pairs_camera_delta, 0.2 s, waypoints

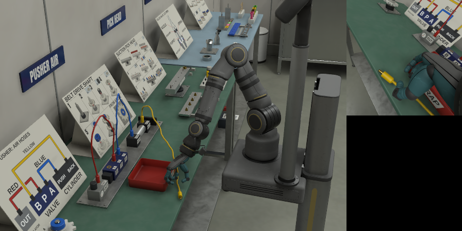R 18 257 1787, 13 98 14, -98 15 -13, 16, tips 14 20 90, 14 59 91, 5 36 62. Camera 1058, -2 -90 -44

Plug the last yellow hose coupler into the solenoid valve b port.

position x=+1 y=+3 z=+0 rotation rx=+0.2 ry=-0.3 rz=+0.1 grip=+1 thumb thumb_x=+0 thumb_y=+0 thumb_z=+0 index index_x=+0 index_y=+0 index_z=+0 middle middle_x=+0 middle_y=+0 middle_z=+0
